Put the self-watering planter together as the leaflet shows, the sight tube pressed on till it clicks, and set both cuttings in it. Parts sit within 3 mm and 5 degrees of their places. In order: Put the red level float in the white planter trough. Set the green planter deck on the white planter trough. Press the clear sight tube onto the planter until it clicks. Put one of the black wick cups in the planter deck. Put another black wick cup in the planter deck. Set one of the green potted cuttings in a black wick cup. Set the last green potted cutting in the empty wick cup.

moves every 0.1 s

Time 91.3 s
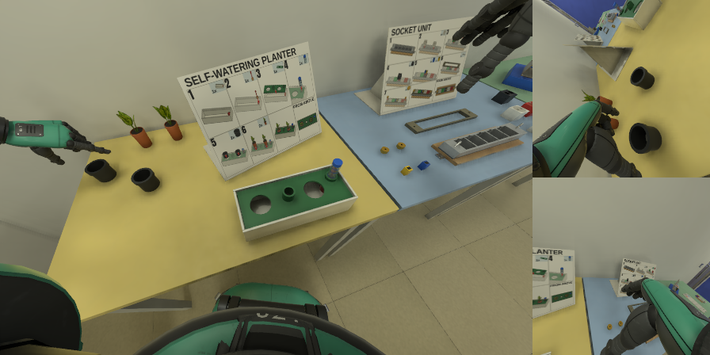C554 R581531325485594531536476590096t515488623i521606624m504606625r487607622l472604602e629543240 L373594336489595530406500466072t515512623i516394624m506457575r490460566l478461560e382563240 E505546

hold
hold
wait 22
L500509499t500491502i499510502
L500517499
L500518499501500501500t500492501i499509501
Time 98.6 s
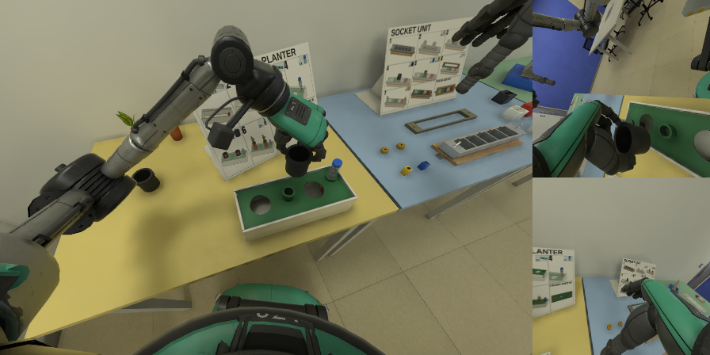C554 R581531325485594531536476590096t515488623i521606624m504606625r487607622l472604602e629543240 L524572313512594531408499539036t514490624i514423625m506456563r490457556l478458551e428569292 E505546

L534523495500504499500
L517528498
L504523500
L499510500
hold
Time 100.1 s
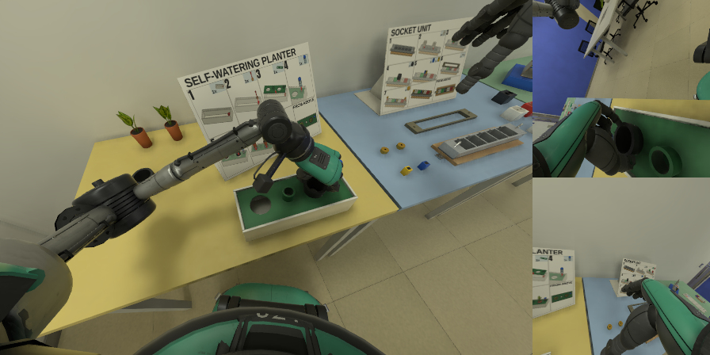C554 R581531325485594531536476590096t515488623i521606624m504606625r487607622l472604602e629543240 L535596310513595529409499542036t514490624i514423625m506456563r490457556l478458551e433578287 E505546

L500512499
L500504499500500500500
hold
hold
L500502500t501489500i502511499
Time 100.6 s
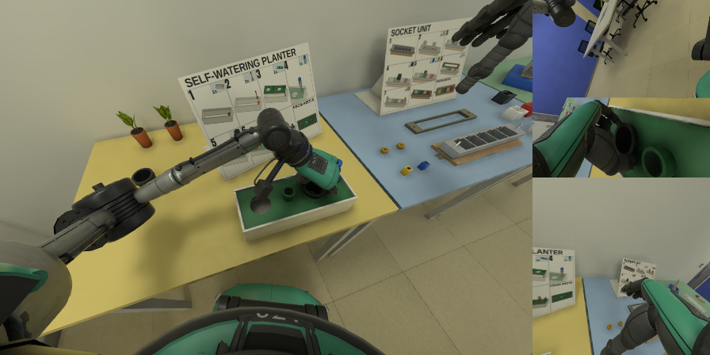C554 R581531325485594531536476590096t515488623i521606624m504606625r487607622l472604602e629543240 L535599309513595529409500542036t514490624i514423625m506456563r490457556l478458551e432579286 E505546

L500501500t501500500i500500501
Lt500501500i500499500
Lt500501500i500498500
Lt499501500i500498500
L500499500t500502500i500497500
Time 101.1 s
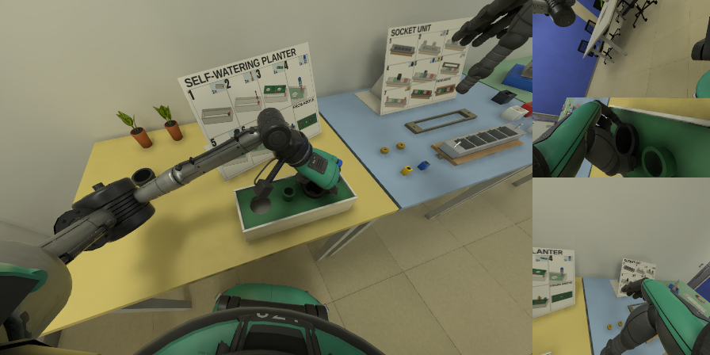C554 R581531325485594531536476590096t515488623i521606624m504606625r487607622l472604602e629543240 L535599310513595529409499542039t514493624i513422625m506456563r490457556l478458551e432579286 E505546

L500487500t500507500i501487500m500501504r500502503l500502503
L498472501t501511500i502481499m500500506r500501503l500501503
L487465502500498500500t501513500i501483500m500500506r500502507l501502506
L474467503500495500500t501507500i501492500m500500506r500500504l501501503
L462469505500493500500t500501500m500501505r500501502
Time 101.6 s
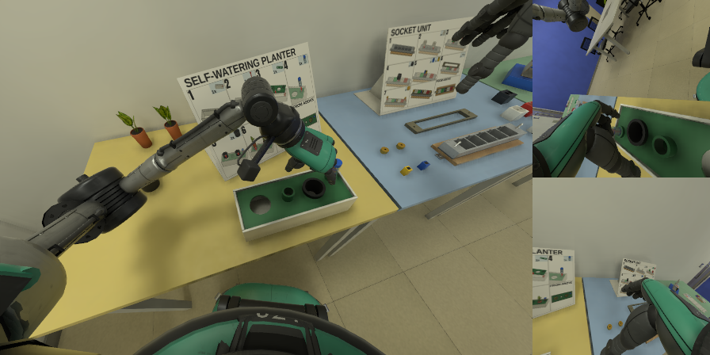C554 R581531325485594531536476590096t515488623i521606624m504606625r487607622l472604602e629543240 L527584311512595530407499538063t515506624i515401626m506456571r490459562l479460556e429574289 E505546

L455471505500492500500t500498500r500500502l500500502
L451474506500492500500m500500502
L450478507499492500500
L448482507499491501500r500500502l500500502
L446486507500489501500
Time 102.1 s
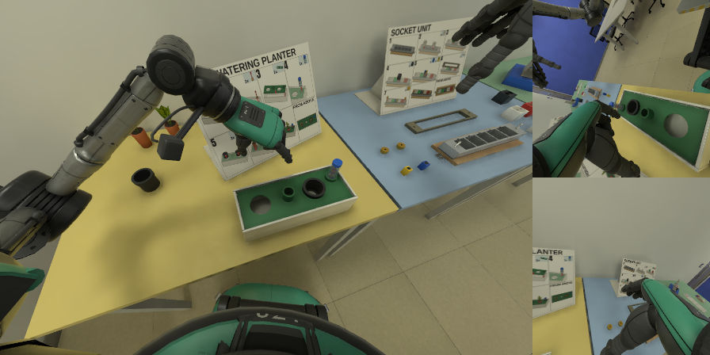C554 R581531325485594531536476590096t515488623i521606624m504606625r487607622l472604602e629543240 L503573314508595531403500524060t515505624i515402626m506457574r490459564l478460558e409568282 E505546

L445491507500488501500
L444494507500488500500r500501501l501500501
L444497507500488500500
L444499507500489501500
L446501506500489501500
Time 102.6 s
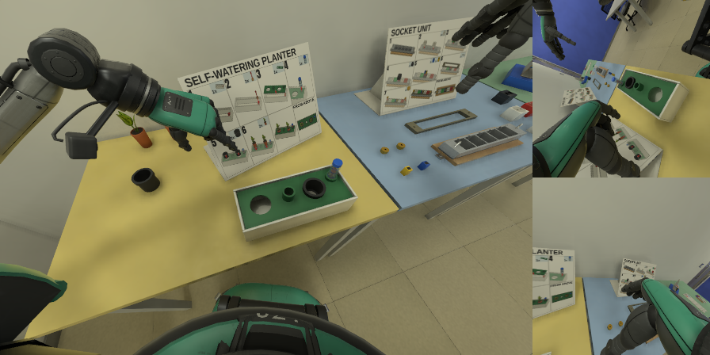C554 R581531325485594531536476590096t515488623i521606624m504606625r487607622l472604602e629543240 L470570318500594533400500501060t515504624i515402626m506456574r490460566l479461560e387559262 E505546

L449502506500489500500
L458503505500491500500e479461461
L469504504500494501500e492487477
L474506503500495501500e501515486
L473507504500494501500e504528486
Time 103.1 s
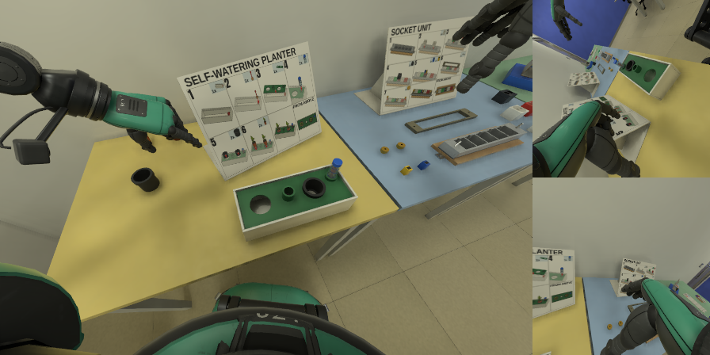C554 R581531325485594531536476590096t515488623i521606624m504606625r487607622l472604602e629543240 L451572321496594532401500487060t515504624i515402626m506456574r490460566l479461560e378549244 E505546

L465511505500493501500e507534483
L455516505500492500500e510537479
L450523505499492500500
L450527505499493501500
L454530505499493501500
